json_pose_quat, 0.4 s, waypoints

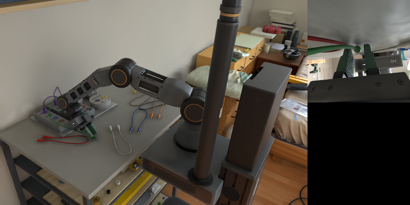R 492 161 24, -67 -8 -74, 12 -99 -1, 23. Base. Camera -283 806 772, 48 -72 -50, -82 -58 4
{"arm": {"position": [0.492, 0.161, 0.024], "rotation": [0.018, 0.931, 0.059, -0.361], "gripper": 0.023}, "base": [0.000, 0.000, 0.000]}

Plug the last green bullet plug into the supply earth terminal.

{"arm": {"position": [0.491, 0.161, 0.023], "gripper": 0.000}}
